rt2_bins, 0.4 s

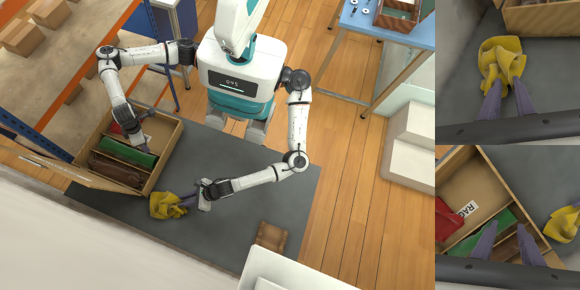R 453 -278 992, 0 0 -100, 73 68 0, 40. L 595 -69 833, 30 -67 -68, -94 -31 -12, 24. Base. Camera 752 183 1983, -37 -16 -91, -35 94 -2

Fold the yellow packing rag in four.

0 128 128 128 128 128 128 175 128 128 128 128 128 128 248 128 128 128
